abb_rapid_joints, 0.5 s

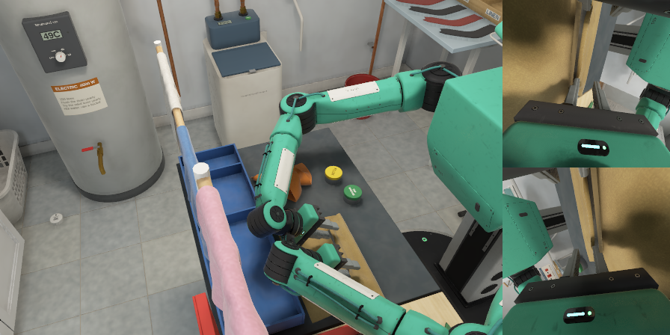R joints 83 15 -90 75 134 -111 -21, 494 -21 54, -82 0 -57, 57 -1 -82, 26. L joints 86 24 -94 80 134 -113 -27, 497 100 55, -81 1 -58, -58 2 81, 26. Torso joints 489. Base. Camera 831 517 923, -17 -68 -71, -95 29 -5
T_ROB_R: MoveAbsJ [83.0,14.7,-90.1,74.7,133.8,-111.5,-20.7], vmax, fine, tool0;
T_ROB_R: g_MoveTo 25.9;
T_ROB_L: MoveAbsJ [86.0,24.0,-94.2,80.3,134.2,-112.5,-27.3], vmax, fine, tool0;
T_ROB_L: g_MoveTo 26.1;
Set_torso [489.0];
Set_base [0.0,0.0,0.0];

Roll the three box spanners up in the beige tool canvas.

T_ROB_R: MoveAbsJ [89.7,15.0,-93.4,75.9,131.0,-107.4,-23.2], vmax, fine, tool0;
T_ROB_R: g_MoveTo 52.9;
T_ROB_L: MoveAbsJ [93.1,24.2,-98.1,81.7,131.4,-107.5,-30.1], vmax, fine, tool0;
T_ROB_L: g_MoveTo 52.3;
Set_torso [489.8];
Set_base [-0.1,0.0,0.0];
